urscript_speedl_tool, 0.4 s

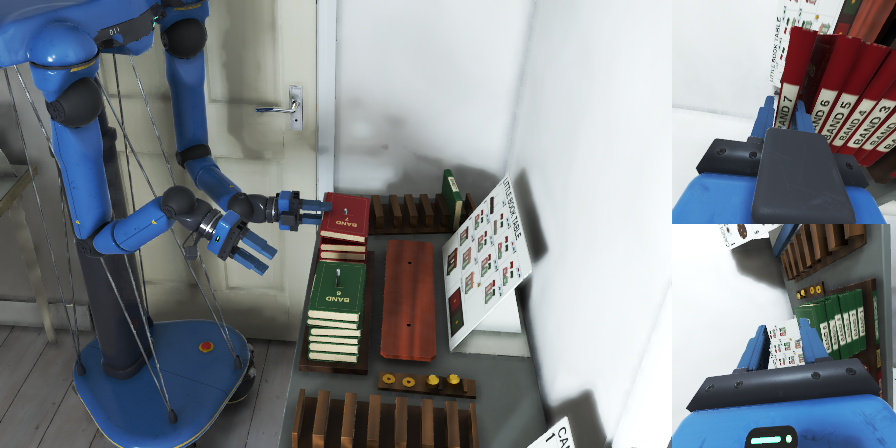R -135 914 1191, 84 42 -34, -40 91 14, 43. L -7 1002 1508, 100 0 -8, 0 100 0, 28. Base. Camera 1209, 1 57 82, 100 -2 0

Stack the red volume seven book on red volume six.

speedl(in_tool([0.000, 0.000, 0.000, 0.00, 0.00, 0.00]), a=5) # right
rq_move(139) # right
speedl(in_tool([0.003, 0.010, -0.035, 0.00, 0.00, 0.00]), a=5) # left
rq_move(180) # left
set_base([0.000, 0.000, 0.000])
